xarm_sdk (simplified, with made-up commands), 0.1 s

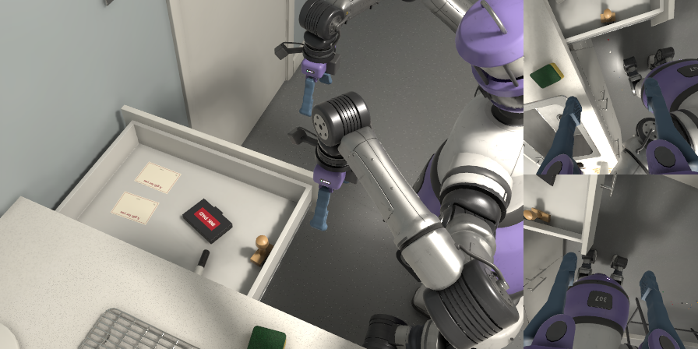R 444 25 293, 0 0 -100, 0 -100 0, 100. L 288 339 369, 0 0 -100, 0 -100 0, 100. Camera 115 929 1212, 29 -55 -79, -90 -44 -2
right.set_servo_cartesian([444.2, 25.0, 292.8, -180.0, 0.0, 0.0])
right.set_gripper_position(850)
left.set_servo_cartesian([287.6, 339.3, 369.4, 180.0, 0.0, 0.0])
left.set_gripper_position(850)

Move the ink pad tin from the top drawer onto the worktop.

right.set_servo_cartesian([444.2, 25.0, 273.8, -180.0, 0.0, 0.0])
left.set_servo_cartesian([287.7, 339.4, 350.4, 180.0, 0.0, 0.0])
